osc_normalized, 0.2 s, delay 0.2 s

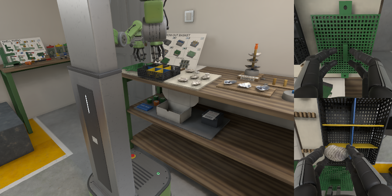R 482 143 925, 0 -1 -100, -100 -6 0, 53, tips 19 -53 149, 18 16 157, -18 11 156, -18 -49 149. L 514 363 890, 0 0 -100, 4 100 0, 30, tips 18 23 146, 18 -23 146, -18 -23 146, -18 23 147. Base. Camera -502 -716 1180, 65 65 -40, 69 -72 -6

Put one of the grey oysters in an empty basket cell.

[-0.001, 0.037, -0.070, -0.001, 0.003, -0.007, 0.22, 0.000, 0.000, 0.000, 0.000, 0.000, 0.000, 0.000, 0.000, 0.000, 0.000, 0.000, 0.000, 0.000, 0.000, 0.000, 0.000, 0.000, 0.000, 0.53, 0.000, 0.000, 0.000, 0.000, 0.000, 0.000, 0.000, 0.000, 0.000, 0.000, 0.000, 0.000, 0.000, 0.000, 0.000]
